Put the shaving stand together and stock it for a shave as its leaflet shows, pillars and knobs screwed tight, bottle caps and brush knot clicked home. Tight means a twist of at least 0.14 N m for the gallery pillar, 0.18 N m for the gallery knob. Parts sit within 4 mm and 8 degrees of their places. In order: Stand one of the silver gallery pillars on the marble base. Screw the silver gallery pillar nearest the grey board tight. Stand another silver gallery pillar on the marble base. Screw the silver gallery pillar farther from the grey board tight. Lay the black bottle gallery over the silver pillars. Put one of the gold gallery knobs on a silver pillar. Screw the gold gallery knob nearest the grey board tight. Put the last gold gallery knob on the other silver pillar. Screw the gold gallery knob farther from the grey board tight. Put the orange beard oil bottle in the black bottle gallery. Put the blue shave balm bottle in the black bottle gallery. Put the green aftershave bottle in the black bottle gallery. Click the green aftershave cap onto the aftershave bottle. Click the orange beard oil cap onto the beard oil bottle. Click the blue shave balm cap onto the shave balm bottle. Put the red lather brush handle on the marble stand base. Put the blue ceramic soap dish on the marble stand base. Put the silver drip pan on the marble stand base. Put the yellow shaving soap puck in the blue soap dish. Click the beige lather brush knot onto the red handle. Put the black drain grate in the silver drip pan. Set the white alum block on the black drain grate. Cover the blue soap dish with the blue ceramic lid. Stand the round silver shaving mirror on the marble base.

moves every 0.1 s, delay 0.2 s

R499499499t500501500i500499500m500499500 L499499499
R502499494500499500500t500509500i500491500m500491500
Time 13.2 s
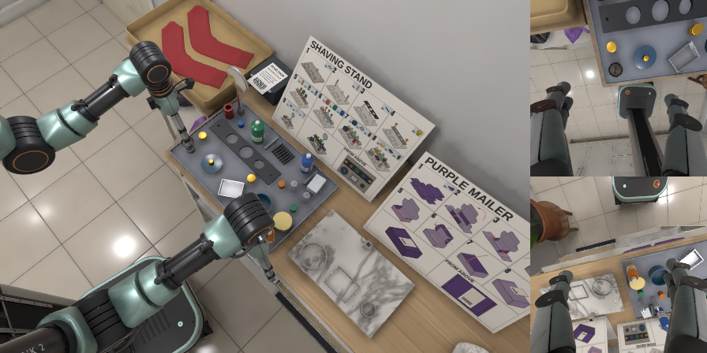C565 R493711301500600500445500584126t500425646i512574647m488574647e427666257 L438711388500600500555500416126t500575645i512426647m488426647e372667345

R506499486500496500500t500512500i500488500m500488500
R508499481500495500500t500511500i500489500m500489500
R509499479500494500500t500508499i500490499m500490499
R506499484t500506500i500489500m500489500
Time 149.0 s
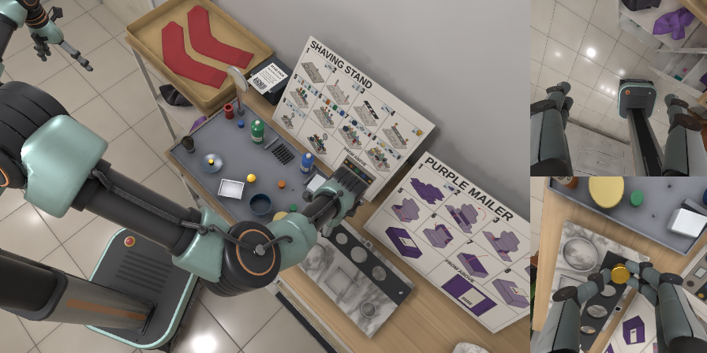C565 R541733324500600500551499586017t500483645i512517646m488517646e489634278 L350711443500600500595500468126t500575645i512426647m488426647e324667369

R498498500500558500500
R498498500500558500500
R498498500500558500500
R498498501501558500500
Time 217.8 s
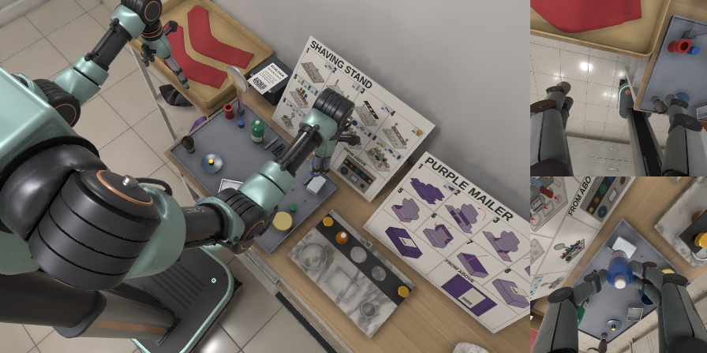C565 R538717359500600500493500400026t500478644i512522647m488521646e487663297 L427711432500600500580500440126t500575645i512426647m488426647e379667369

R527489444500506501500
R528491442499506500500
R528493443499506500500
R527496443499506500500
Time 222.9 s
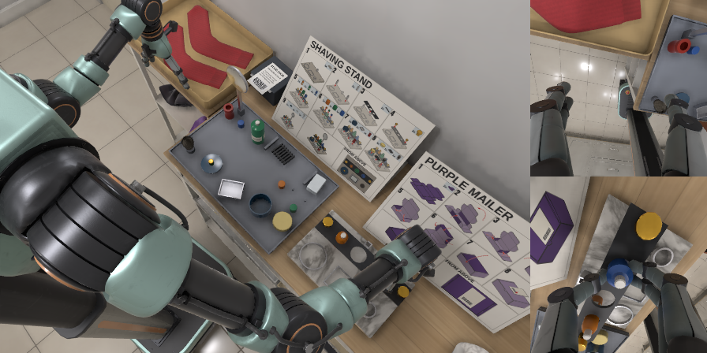C565 R573734292500600499471499404029t500476645i512522647m488522646e507650256 L427711432500600500580500440126t500575645i512426647m488426647e379667370

Rt500506498i500494498m500494498
Rt500499500i500501500m500501500
Rt500498500i500502500m500502500
Rt500497500i500503500m500503500
Rt500496500i500504500m500504500
Rt500495500i500506500m500505500
Ri500504500
Rt500498501
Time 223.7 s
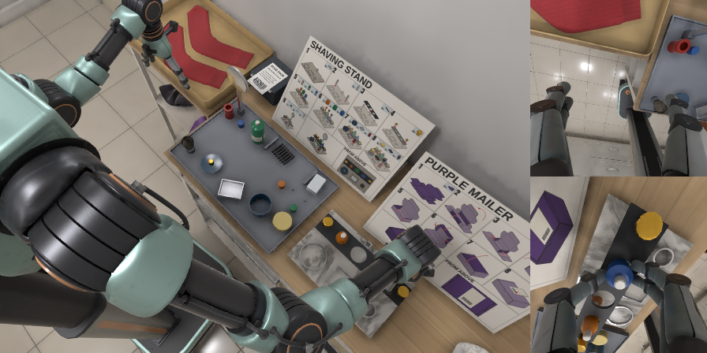C565 R573735292500600499471499404037t500472645i512527647m488526646e507650256 L427711432500600500580500440126t500575645i512426647m488426647e379667370

hold
R499496499t500495501i500505500m500505500
R498484500500499500500t500495500m500505500
R496470504500498500500
R492461512500497500500
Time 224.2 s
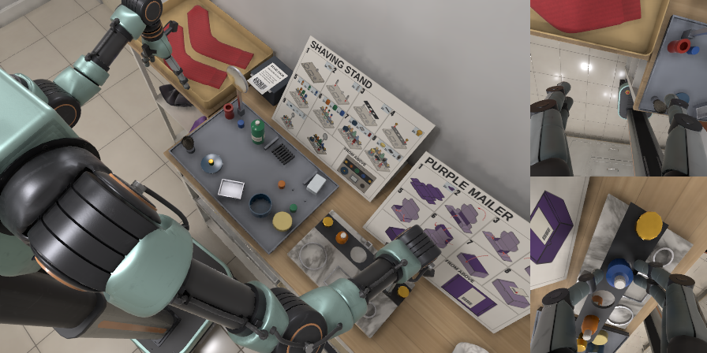C565 R573734292500600499471499404046t500468646i512531647m488531646e507649254 L427711432500600500580500440126t500575645i512426647m488426647e379667370

R487458521500496500500
R480464535500494500500
R474475546500492500500
R471487553500492501500
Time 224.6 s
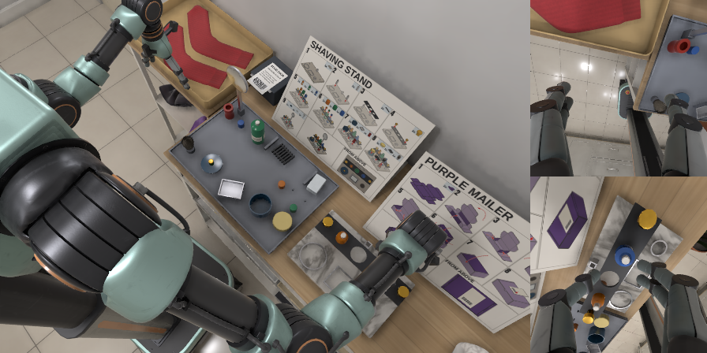C565 R569718299501600498477499403051t500465645i512533647m488533646e508646250 L427711432500600500580500440126t500575645i512426647m488426647e379667370

R470495556501491501500
R470503555501491500500
R469508556501491500500
R468511556500491500500
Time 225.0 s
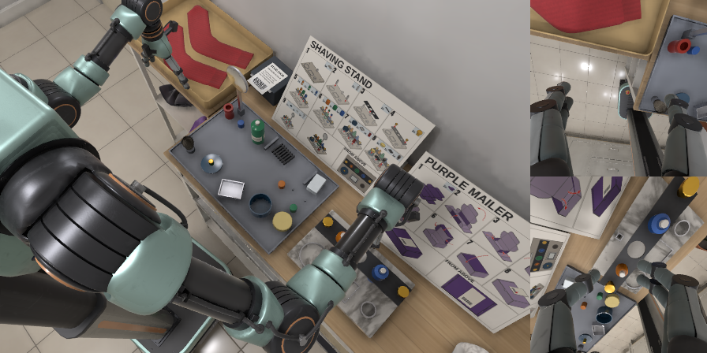C565 R558714321500600499489499401051t500465645i512533647m488533646e502657266 L427711432500600500580500440126t500575645i512426647m488426647e379667370

R469514555500491500500
R471517553501493500500
R471518552501494500500
R476516542500495499500
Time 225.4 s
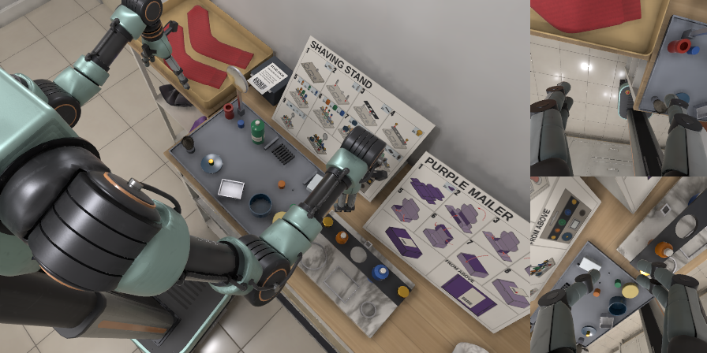C565 R545720345500600499502499400051t500465645i512533647m488533646e491663288 L427711432500600500580500440126t500575645i512426647m488426647e379667369

R483512530500497499500
R490506516
hold
R500499499501500500500
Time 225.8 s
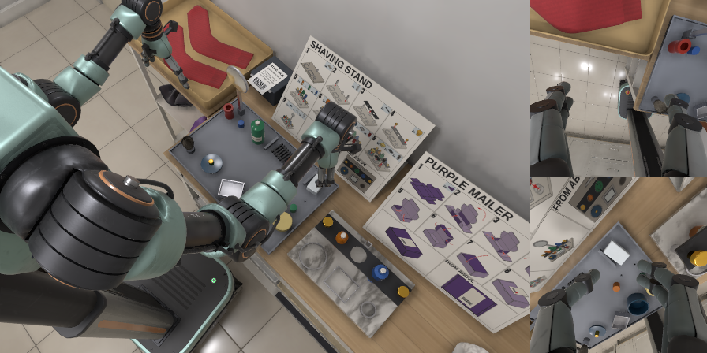C565 R536726361500600499508499400051t500465645i512533647m488533646e485663301 L427711432500600500580500440126t500575645i512426647m488426647e379667369

R500499498
hold
B500501501
B500509507
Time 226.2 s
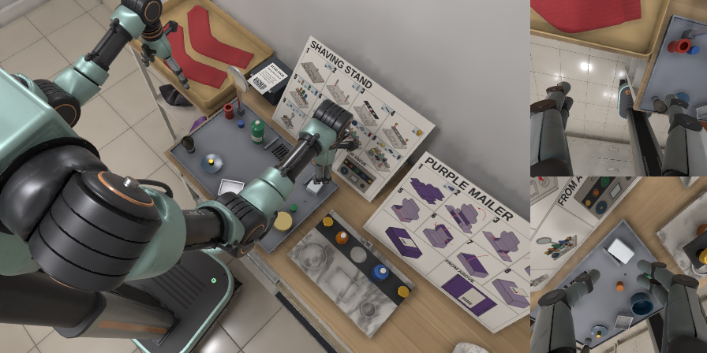C565 R536726362500600500508500400051t500465645i512533647m488533646e485663300 L427711432500600500580500440126t500575645i512426647m488426647e379667369

B501524518
B501540530
B501550538
B501554541
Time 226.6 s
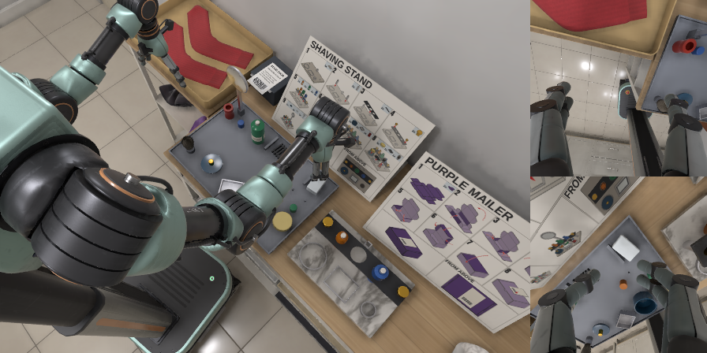C565 R531727369499600501511501401051t500465645i512533647m488533646e478663310 L419710435499600501582501442126t500575645i512426647m488426647e369667374

B501549537
B500536528
B500519516
hold
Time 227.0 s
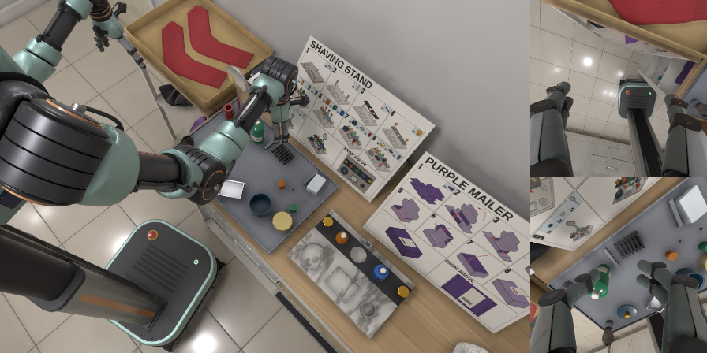C565 R501726399501600499522499402051t500465645i512533647m488533646e460663330 L383712452501600499588499452126t500575645i512426647m488426647e345667383

hold
hold
hold
hold
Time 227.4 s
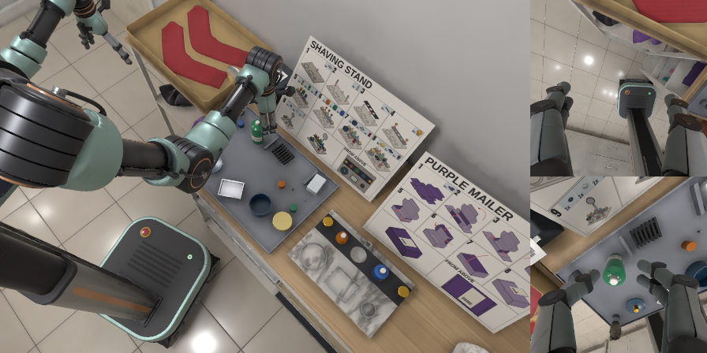C565 R501727399500600500524500403051t500465645i512533647m488533646e459663331 L381710451500600500588500453126t500575645i512426647m488426647e344667383

hold
hold
hold
hold
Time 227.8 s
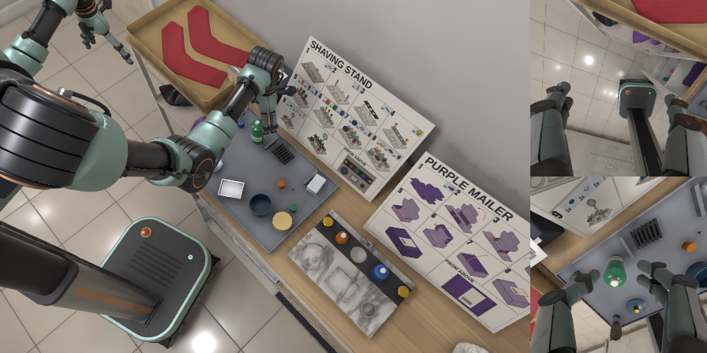C565 R499726401500600500524500403051t500465645i512533647m488533646e459663332 L380711453500600500589500453126t500575645i512426647m488426647e343667383

hold
R492492500
R486487501
R484491501
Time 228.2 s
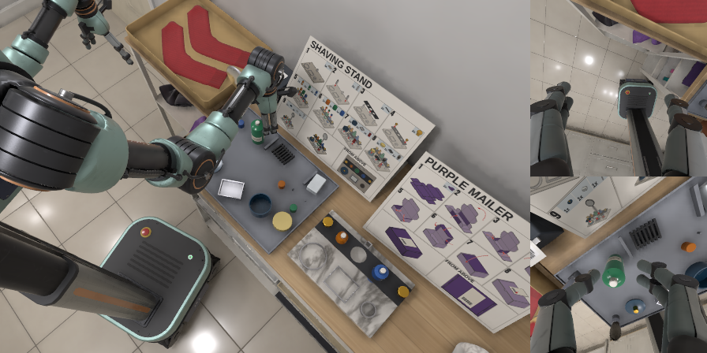C565 R500726400500600500524500403051t500465645i512533647m488533646e458663331 L381711452500600500588500453126t500575645i512426647m488426647e344667383

R488499500
R494501500
hold
hold
